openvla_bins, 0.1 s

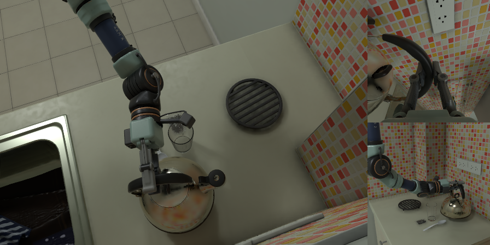R -63 125 580, 13 91 -39, -26 -35 -90, 15. Base. Camera 1680, -5 -39 -92

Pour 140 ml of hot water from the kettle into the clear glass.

111 121 130 128 130 130 0 128 128 128
